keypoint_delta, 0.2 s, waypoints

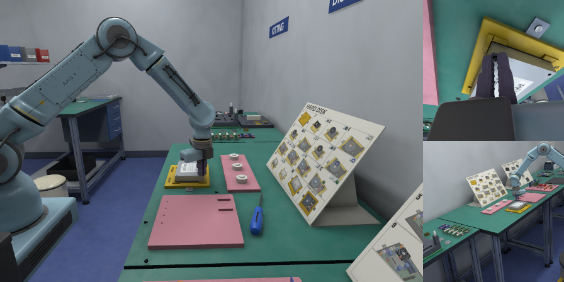R -31 348 801, 0 100 0, -80 0 -59, 5. Base. Camera 1219, 0 29 96, 100 0 0

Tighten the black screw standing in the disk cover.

R500500500495500497503500503
